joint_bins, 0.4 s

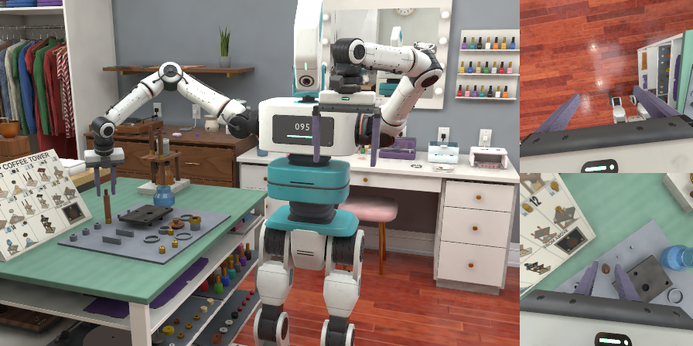R joints -8 125 -41 84 122 -60 113, 236 -709 132, -21 -20 -96, -68 73 0, 40. L joints 138 25 -123 72 -47 97 -144, 497 195 375, 0 0 -100, 0 -100 0, 128. Torso joints 391. Base. Camera 1695 383 654, -92 -31 -25, -32 95 0

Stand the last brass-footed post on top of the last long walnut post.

113 116 133 127 120 142 137 80 128 128 128 128 128 128 128 255 128 128 128 128
